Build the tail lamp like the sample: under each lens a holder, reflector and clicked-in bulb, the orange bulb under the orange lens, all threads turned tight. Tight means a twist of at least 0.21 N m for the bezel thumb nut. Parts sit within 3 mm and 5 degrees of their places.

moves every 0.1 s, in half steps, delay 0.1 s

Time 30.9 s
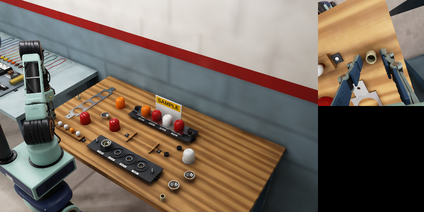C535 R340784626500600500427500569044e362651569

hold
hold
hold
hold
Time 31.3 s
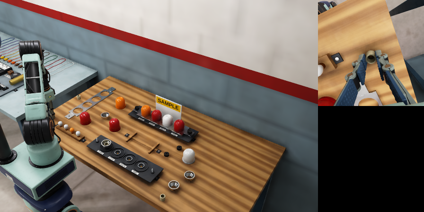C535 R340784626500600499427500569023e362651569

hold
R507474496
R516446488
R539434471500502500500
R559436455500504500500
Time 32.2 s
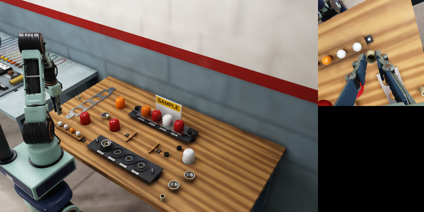C535 R359764613499600501429499571023e372634552

R584468438
R584474438497502500500
R589478437497502500500
R589480437499504499500
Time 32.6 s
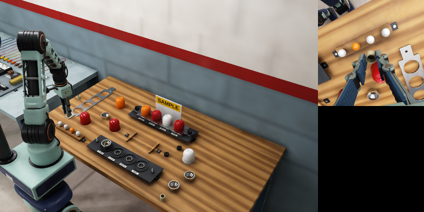C535 R380757597499600501431499572023e381625535

R587482436
R586484437499502499500
R587488439
R587490436499504499500
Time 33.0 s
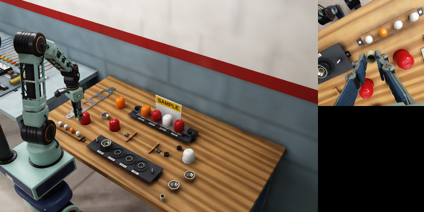C535 R396754585499600501432499573023e383622525

R589494434
R587498436499502499500
R589502437497502500500
R587506439499504499500
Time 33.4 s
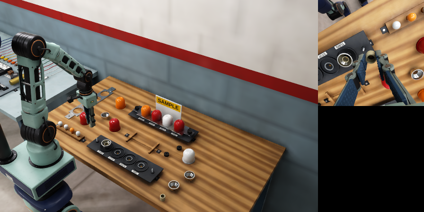C535 R416753570499600501434499575023e385620517

R587512439
R586520437499502499500
R584530438
R580542442497504497500
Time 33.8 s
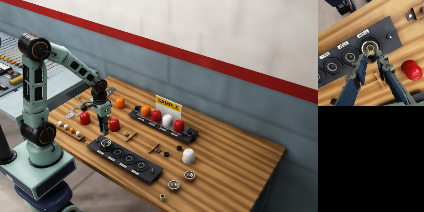C535 R435756556499600501435498576023e390621517

R567554452
R549562465499502499500
R528558480
R513548491
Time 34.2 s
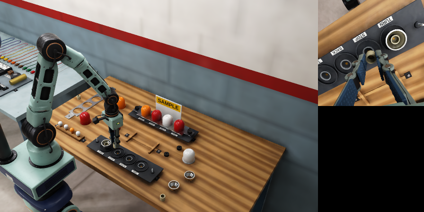C535 R448768547499600500437499577023e403625524

R504526499500502497500
R500508500
hold
hold
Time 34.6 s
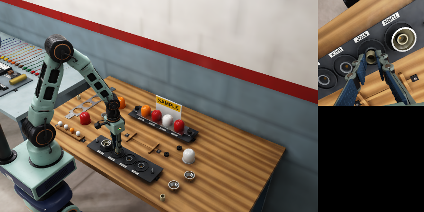C535 R449773546500600500437500578023e408628528

R499504501
R499510501
R499516501
R500516500
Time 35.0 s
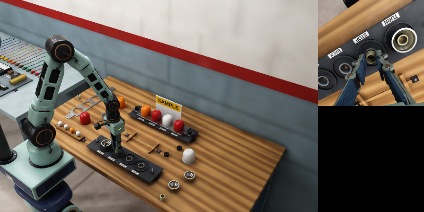C535 R449775546500600500437500578023e409628528

R500514500
R499510499
hold
hold
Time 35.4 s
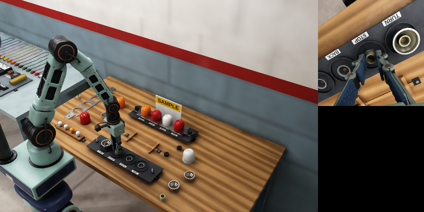C535 R449777547500600500437500578023e411630530

R500500500
hold
hold
hold
R500500500500500500513
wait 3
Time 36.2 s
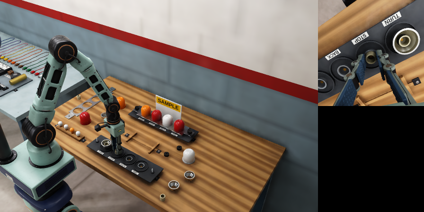C535 R449777547500600500437500578031e411630530

R499490501
R498468504500498500500
R488450519500496500508
R470450551501492499500
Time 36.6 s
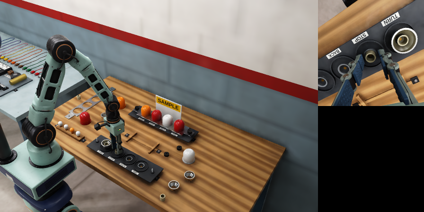C535 R448773547500600500437500577036e406627527

R456460577501490499500
R450472588501490499500
R447482590503490497500
R445488589503490497500
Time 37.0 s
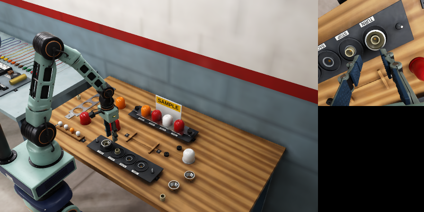C535 R440765562501600501432500573044e398625528

R444490590503490497500
R444494593504490499500
R445496595504490499500
R447498590503490500500
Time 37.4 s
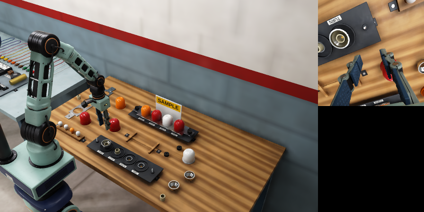C535 R427763582504600503426501568044e393626533

R445498592504490499500
R447500590504490499500
R445500592504490499500
R447502590504490499500
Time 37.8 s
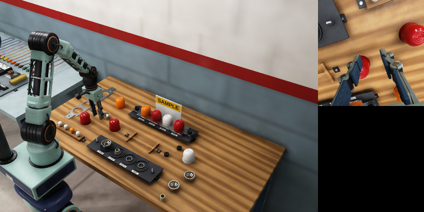C535 R415762602504600505421500562044e389629542

R447504590504490499500
R444506590504490499500
R444506593504490499500
R445506592504490499500
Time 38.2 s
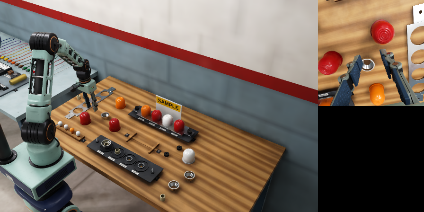C535 R403763622505600508417500556044e385635553

R445508592504490499500
R447510590504490499500
R447512590506490498500
R445514589506490498500
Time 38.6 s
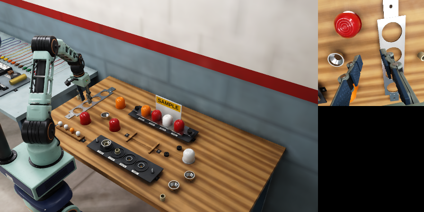C535 R390765645506599510413500548044e379647568

R445516589504490499500
R447518590504490499500
R450520588504490499500
R451524581504490499500
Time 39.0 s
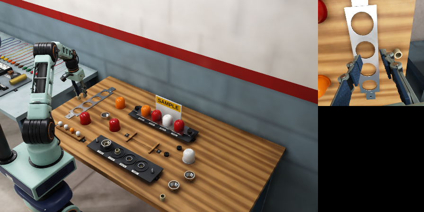C535 R379768662506599512410500543044e375658576

R458528570506492500500
R469532552506492500500
R483528532
R494514514
